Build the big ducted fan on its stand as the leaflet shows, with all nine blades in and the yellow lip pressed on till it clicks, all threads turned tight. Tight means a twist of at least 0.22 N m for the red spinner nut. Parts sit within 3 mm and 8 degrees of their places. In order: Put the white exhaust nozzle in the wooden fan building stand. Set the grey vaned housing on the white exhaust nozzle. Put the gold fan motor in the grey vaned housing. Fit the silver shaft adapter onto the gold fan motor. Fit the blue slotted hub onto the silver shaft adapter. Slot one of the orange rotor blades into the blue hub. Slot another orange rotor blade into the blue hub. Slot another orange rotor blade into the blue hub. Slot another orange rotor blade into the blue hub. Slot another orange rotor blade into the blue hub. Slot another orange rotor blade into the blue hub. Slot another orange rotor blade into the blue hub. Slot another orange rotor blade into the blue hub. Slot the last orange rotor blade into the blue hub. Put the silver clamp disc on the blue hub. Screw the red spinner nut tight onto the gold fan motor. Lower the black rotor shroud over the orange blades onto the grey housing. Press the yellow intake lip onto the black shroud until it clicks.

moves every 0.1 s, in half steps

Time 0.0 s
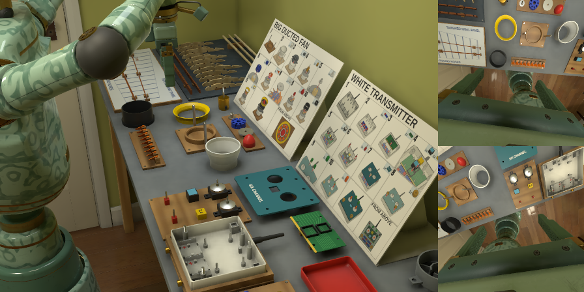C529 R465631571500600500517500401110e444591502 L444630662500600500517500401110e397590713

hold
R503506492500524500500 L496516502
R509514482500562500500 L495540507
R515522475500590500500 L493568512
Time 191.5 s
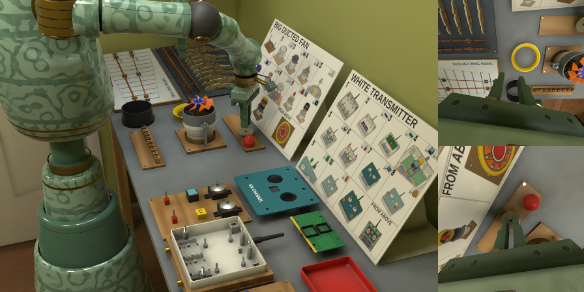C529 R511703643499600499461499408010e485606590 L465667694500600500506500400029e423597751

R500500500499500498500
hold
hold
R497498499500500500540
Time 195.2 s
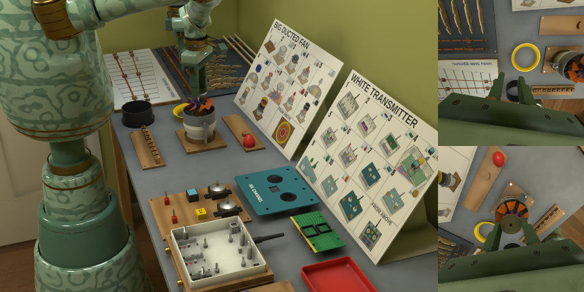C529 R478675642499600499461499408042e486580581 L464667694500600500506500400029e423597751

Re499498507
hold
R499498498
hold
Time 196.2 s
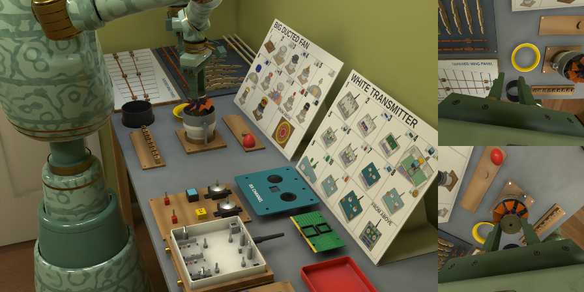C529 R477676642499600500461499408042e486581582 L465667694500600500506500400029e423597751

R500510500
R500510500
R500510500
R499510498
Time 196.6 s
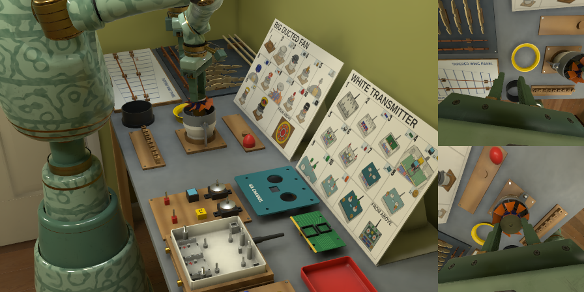C529 R477679642499600500461499408042e487582582 L465667694500600500506500400029e423597751

R499510498
R498510501
R498508501
hold
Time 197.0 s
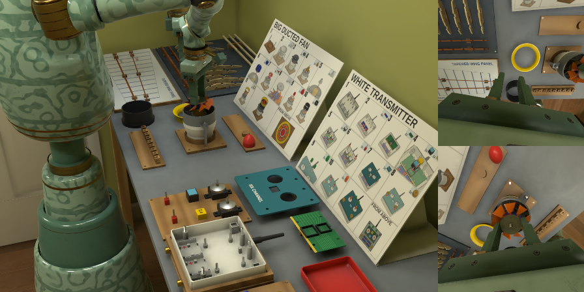C529 R477681642499600500461499408042e487584583 L465667694500600500506500400029e423597751

R499502498
hold
hold
R500500500
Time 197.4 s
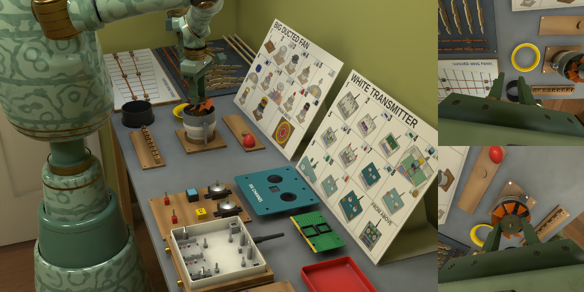C529 R477681642499600500462500408042e487584583 L464667694500600500506500400029e423597751

hold
hold
hold
R499500498500500500511
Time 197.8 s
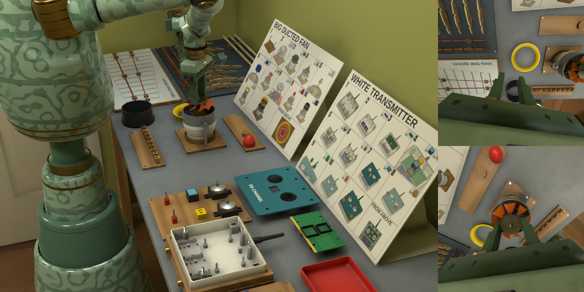C529 R477681642499600500461499408048e487584583 L464667694500600500506500400029e423597751

hold
R500500500
hold
R498492501
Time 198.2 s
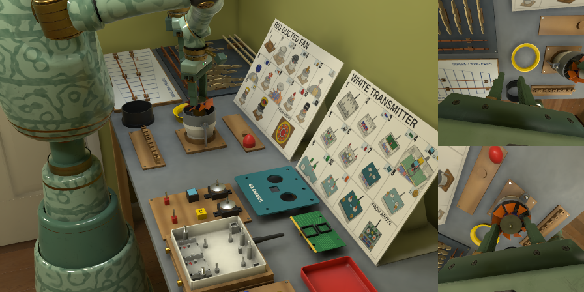C529 R477681642499600500461499408053e487584583 L465667694500600500506500400029e423597751

R497472499
R503458496500498500500
R513462494500492500500
R526476490500486500500
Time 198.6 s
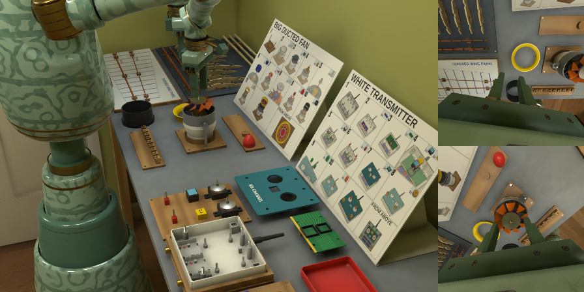C529 R479673641499600500465499406053e486579581 L464667694500600500506500400029e423597751

R543488484500476500500
R557496479500470500500
R560504477500466500500
R559514476498464501500
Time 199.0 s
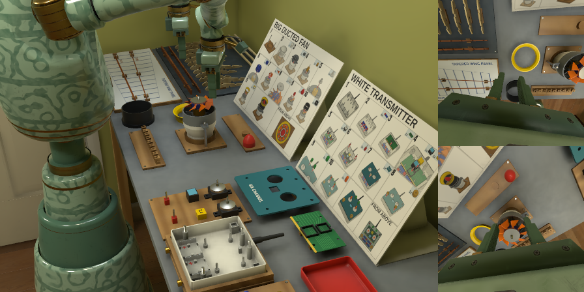C529 R491673637499600500487500401053e486579576 L465667694500600500506500400029e423597751

R561526475500464500500
R559542476500466500500
R558562477500468500500
R554576478499468498500e505570497
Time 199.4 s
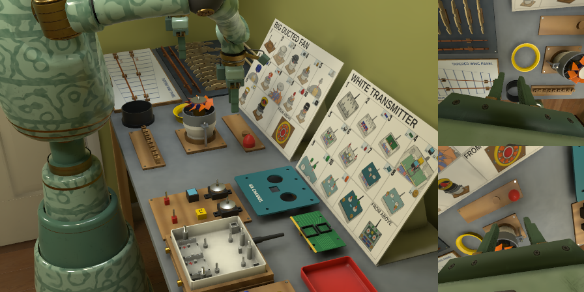C529 R504684632498600499512499401053e487586575 L465667694500600500506500400029e423597751

R550582480499470498500
R544576481500474500500
R531554487502482499500
R519532493501488497500
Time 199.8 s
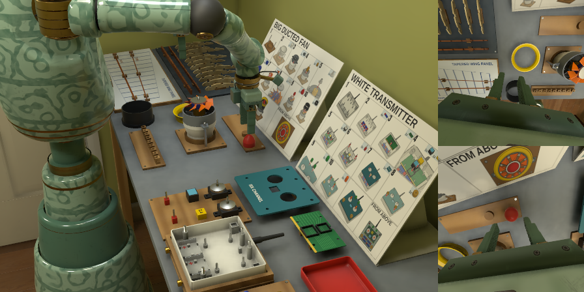C529 R512698629498600499528500404053e488599576 L465667694500600500506500400029e423597751

R507514497
hold
hold
R500514500
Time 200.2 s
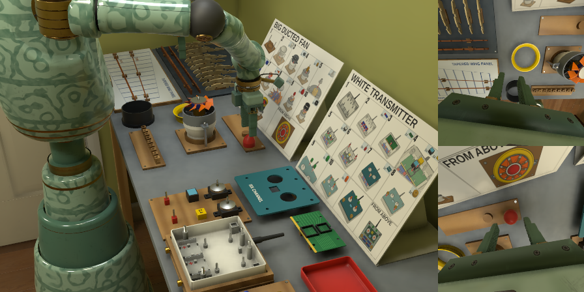C529 R513699628499600499530499404053e487601576 L465667694500600500506500400029e423597751

R500530500
R500538500
R500538500
R498532501
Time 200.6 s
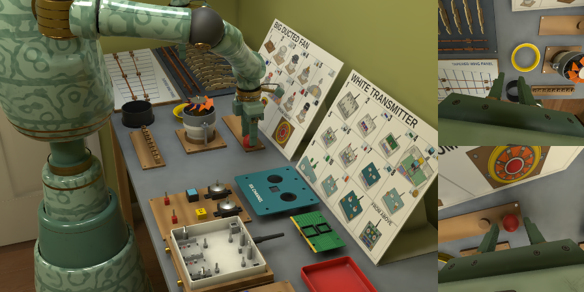C529 R513708629499600499530499404053e487606578 L465667694500600500506500400029e423597751

R498524501
R500512500
hold
hold
R499500498500500500476
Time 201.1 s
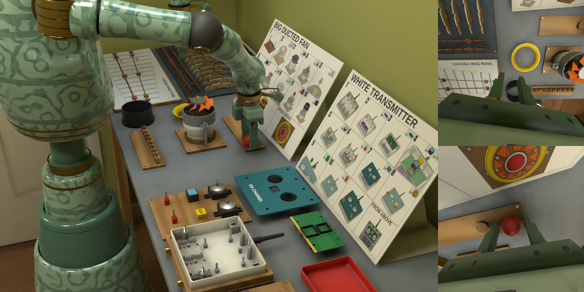C529 R513710629499600499530499404053e486609580 L465667694500600500506500400029e423597751

hold
hold
R500498500
R498494501
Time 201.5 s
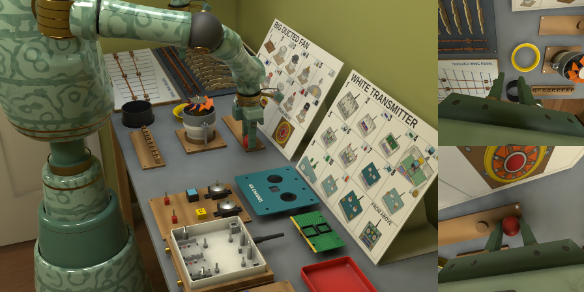C529 R513710629499600499530499404035e486609579 L465667694500600500506500400029e423597751

R495476503500498500493
R488454503500494500504
R478432509500486500500
R465418515500478500500
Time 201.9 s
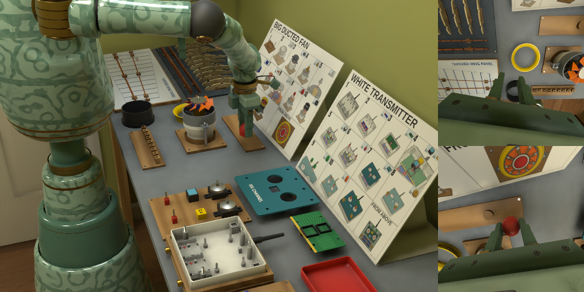C529 R510699630500600499537500407035e487602577 L465667694500600500506500400029e423597751

R455410517501474502500
R451412519499472503500
R448416521499470503500
R445422520499468503500
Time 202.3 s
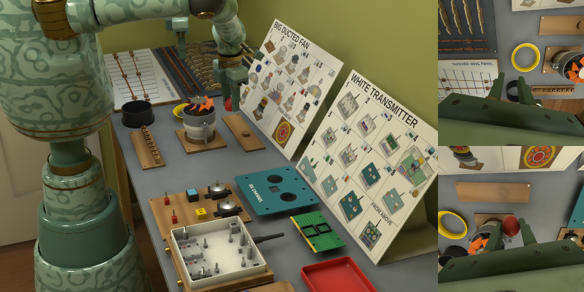C529 R499681634500600500555500417035e488587575 L465667694500600500506500400029e423597751

R443440521501466502500
R442458522500466500500
R442472523498466501500
R442480523499466503500
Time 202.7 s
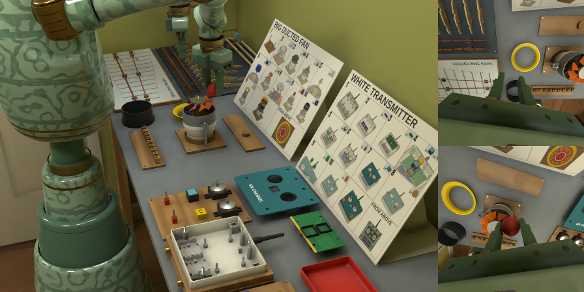C529 R487673638500600499574500433035e486579577 L465667694500600500506500400029e423597751

R443492521501468502500
R449502518500470500500
R462510514500478500500
R479514508501488502500
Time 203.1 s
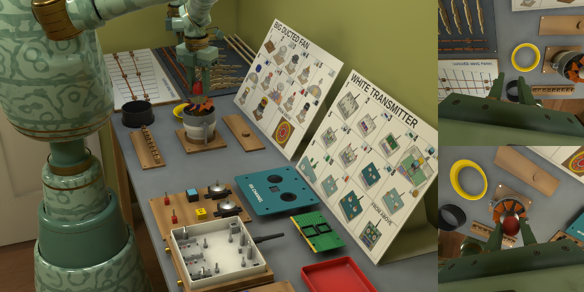C529 R478673642500600499586500448035e486578582 L464667694500600500506500400029e423597751

R492510502
hold
R500500500
hold
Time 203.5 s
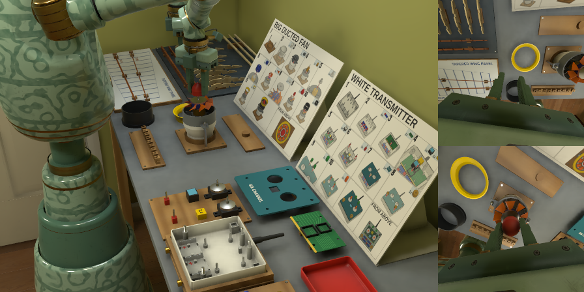C529 R477674642499600499586501449035e486579582 L465667694500600500506500400029e423597751

hold
hold
R499500498
R498504501
R498508501
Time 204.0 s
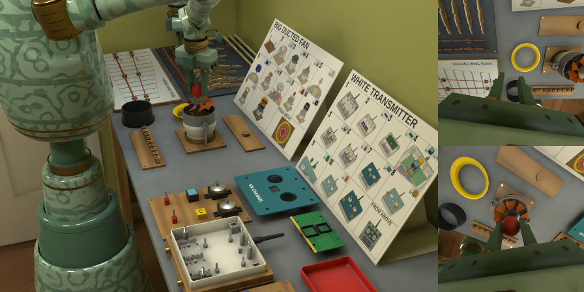C529 R477675642499600499586501449035e486579582 L465667694500600500506500400029e423597751

R500508500
R500508500
R500508500
R500508500499500498500
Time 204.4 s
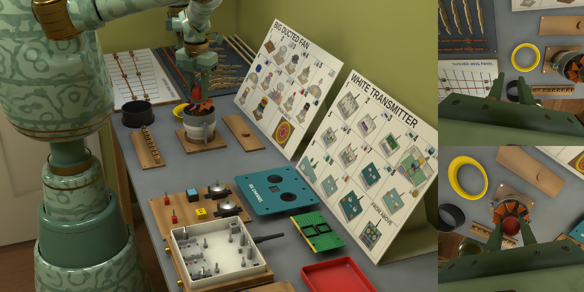C529 R478677642499600499586501449035e486581583 L465667694500600500506500400029e423597751

R498508501
R497506499
R499504498
hold
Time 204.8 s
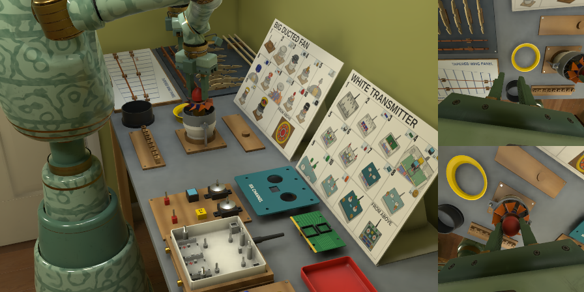C529 R477678642500600499586500449035e486581583 L464667694500600500506500400029e423597751

hold
R500502500500546500500
R500502500500594500500
R500502500500614500500
